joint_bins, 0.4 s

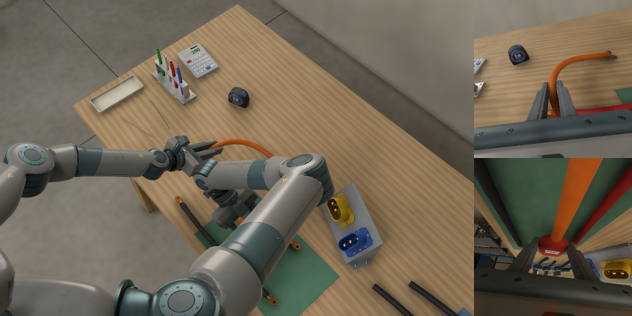R joints 65 36 -113 89 78 -99 -161, 413 -380 47, -48 -55 -68, 71 -70 6, 63. L joints 67 -7 -122 54 -7 -17 -77, 723 -244 71, 55 -62 -56, -77 -64 -3, 19. Torso joints 937. Camera -50 -337 1288, 52 2 -86, -2 -100 -3

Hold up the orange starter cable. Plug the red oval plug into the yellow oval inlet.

141 149 121 172 86 138 165 106 160 138 129 184 130 94 122 0 129
